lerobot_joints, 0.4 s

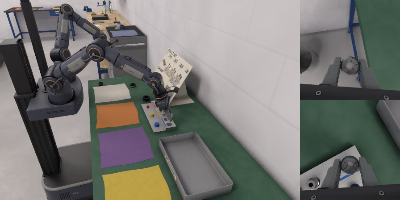R joints 18 50 -18 58 -4 41 -2, 635 -510 944, 34 -16 -93, -42 -91 0, 32. L joints 51 22 36 112 -33 23 -14, 488 332 984, 47 -14 -87, -27 -96 1, 32. Torso joints 562. Base. Camera 264 -1370 1596, 25 82 -51, 96 -29 0
{"right_j1.pos": 17.8, "right_j2.pos": 49.7, "right_j3.pos": -17.6, "right_j4.pos": 58.5, "right_j5.pos": -3.6, "right_j6.pos": 41.1, "right_j7.pos": -2.0, "right_grip.pos": 29, "left_j1.pos": 50.9, "left_j2.pos": 22.0, "left_j3.pos": 35.5, "left_j4.pos": 111.6, "left_j5.pos": -32.9, "left_j6.pos": 23.0, "left_j7.pos": -14.0, "left_grip.pos": 29, "t1.pos": 562.1, "forward.pos": 0.0, "left.pos": 0.0, "turn_left.pos": 0.0}

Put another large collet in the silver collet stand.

{"right_j1.pos": 18.0, "right_j2.pos": 50.7, "right_j3.pos": -17.8, "right_j4.pos": 58.7, "right_j5.pos": -3.6, "right_j6.pos": 40.0, "right_j7.pos": -1.4, "right_grip.pos": 0, "left_j1.pos": 51.0, "left_j2.pos": 22.0, "left_j3.pos": 35.6, "left_j4.pos": 111.6, "left_j5.pos": -32.9, "left_j6.pos": 23.0, "left_j7.pos": -14.1, "left_grip.pos": 0, "t1.pos": 562.2, "forward.pos": -0.1, "left.pos": 0.1, "turn_left.pos": 0.0}
